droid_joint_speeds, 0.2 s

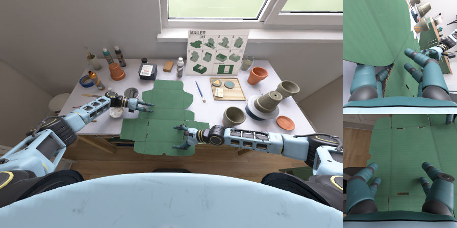R joints 41 55 -93 114 66 -16 50, 329 -29 777, 15 76 -63, 98 -5 18, 89, tips 19 -53 131, 19 53 131, -19 54 131, -19 -53 131. L joints 45 38 -69 54 142 -67 32, 506 132 808, 1 -93 -37, -59 -30 75, 24, tips 19 17 131, 19 -24 131, -19 -16 131, -19 18 131. Torso joints 710. Base. Head 1 59. Camera 120 1 1394, 51 1 -86, 1 -100 0

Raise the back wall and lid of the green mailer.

[0.38, -0.12, -0.20, -0.26, 1.53, -0.24, -0.82, 0.20, 0.000, 0.000, 0.000, 0.000, 0.000, 0.000, 0.000, 0.000, 0.000, 0.000, 0.000, 0.000, -0.28, -0.07, 0.39, -0.06, -0.17, -0.04, -0.44, 0.92, 0.000, -0.014, 0.000, 0.000, 0.000, 0.000, 0.000, 0.016, 0.000, 0.000, -0.014, 0.000, 0.003, 0.000, 0.000, 0.00, 0.00, 0.00]
